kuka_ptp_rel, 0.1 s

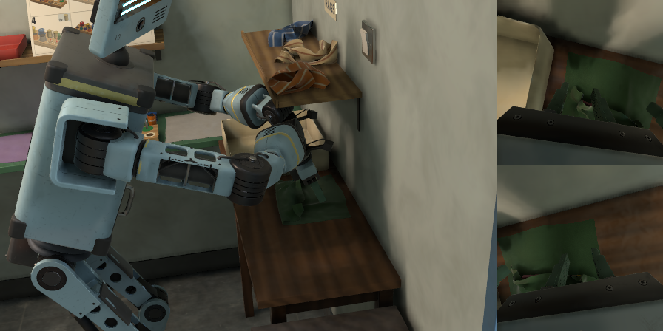R joints 95 12 -86 79 -129 78 70, 594 -17 66, 38 0 -92, 1 -100 0, 43. L joints 80 29 -64 92 -138 86 54, 596 156 70, 38 1 -92, 1 -100 -1, 43. Torso joints 433. Base. Camera 254 -1623 994, 8 89 -45, 99 -13 -8

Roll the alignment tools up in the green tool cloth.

R: PTP_REL {A1 -0.06, A2 0.50, A3 -0.50, A4 0.44, A5 -1.89, A6 -1.28, A7 0.21}
L: PTP_REL {A1 -0.04, A2 -0.23, A3 -0.21, A4 -0.41, A5 -1.40, A6 -1.23, A7 0.14}
L: GRIP(39.9)
